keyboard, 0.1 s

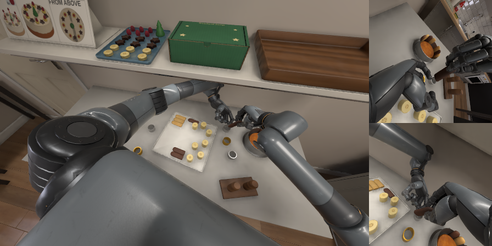R 253 469 324, -17 97 15, 10 -14 99, 9, tips 17 33 124, 25 58 125, 6 58 125, -13 40 64. L 202 525 351, -14 19 -97, -84 -55 1, 19, tips 17 -22 107, 26 -70 109, 6 -43 75, -13 -40 67. Base. Head 30 56. Camera 659, 0 83 56, 100 0 0

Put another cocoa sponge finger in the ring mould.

R> d21 r6 s6 q1 l1 x9 L> a14 f4 s11 i4 e6 l2
